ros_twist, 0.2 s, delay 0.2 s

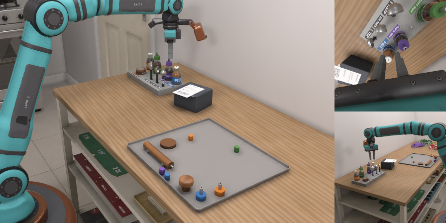R 790 303 156, 0 0 -100, 34 94 0, 22. Base. Camera 276 -1255 680, 27 86 -44, 95 -30 0

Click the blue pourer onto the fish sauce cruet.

twist: {linear: {x: -0.058, y: -0.265, z: -0.021}, angular: {x: -0.01, y: -0.01, z: 0.00}}
gripper: {position: 0.022}
cmd_vel: {linear: {x: 0.000, y: 0.000}, angular: {z: 0.00}}
